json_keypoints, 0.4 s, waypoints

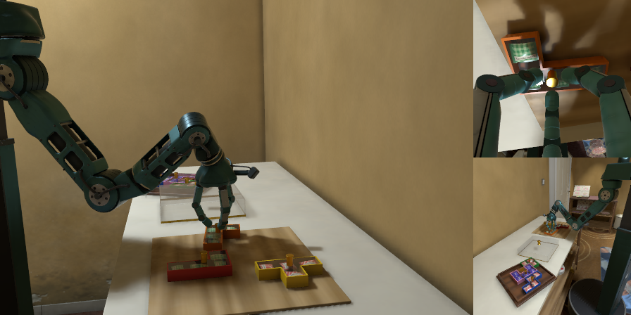R 529 112 858, 0 0 -100, -30 -95 0, 26, tips 0 -22 152, 19 11 153, -18 11 153. Base. Camera 923 -906 1214, -31 93 -18, 95 31 -3
{"arm": {"points": [529.4, 112.5, 978.4, 536.1, 134.3, 858.3, 522.2, 90.0, 858.5], "thumb": [0.0, -21.7, 152.2], "index": [18.9, 10.9, 152.5], "middle": [-18.3, 10.6, 152.9]}, "base": [0.0, 0.0, 0.000]}

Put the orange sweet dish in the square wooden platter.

{"arm": {"points": [528.5, 111.9, 964.4, 534.0, 127.6, 844.5, 524.3, 96.7, 844.3], "thumb": [0.0, -15.2, 152.3], "index": [11.5, 6.5, 152.6], "middle": [-12.1, 6.9, 152.7]}}
